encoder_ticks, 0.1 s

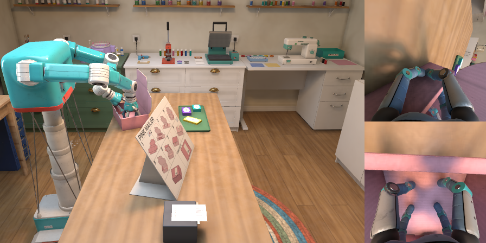R joints 87 24 -103 77 98 -61 -87, 442 -66 16, -1 0 -100, -91 42 1, 56, tips 0 -35 123, 40 0 123, 0 35 123, -43 0 123. L joints 68 25 -93 111 -156 101 166, 412 99 38, 70 22 -68, 25 81 52, 17, tips 0 8 122, 8 0 121, 0 -23 119, -22 0 122. Torso joints 501. Base. Camera 565 -1668 773, 10 90 -43, 99 -10 1
3042,2317,876,2925,3165,1358,1056,56,0,-35,123,40,0,123,0,35,123,-43,0,123,2818,2332,991,3307,271,3195,3942,17,0,8,122,8,0,121,0,-23,119,-22,0,122,501,0,0,2048

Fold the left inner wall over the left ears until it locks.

3042,2313,875,2920,3166,1351,1075,50,0,-32,123,34,0,123,0,31,123,-33,0,123,2819,2332,993,3308,276,3202,3940,33,0,20,122,20,0,122,0,-34,121,-31,0,122,501,0,0,2048
